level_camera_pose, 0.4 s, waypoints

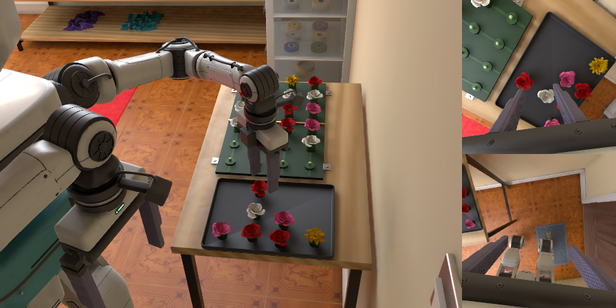R -192 589 421, 0 100 0, -44 0 -90, 128. L 18 791 815, 0 100 0, 52 0 -85, 60. Base. Camera 889, -5 66 75, 100 7 0
R452647355500600500456500410128 L504698454500600500552500415060 B500500500

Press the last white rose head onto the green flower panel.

L499703446500600500552500414060 B501500500
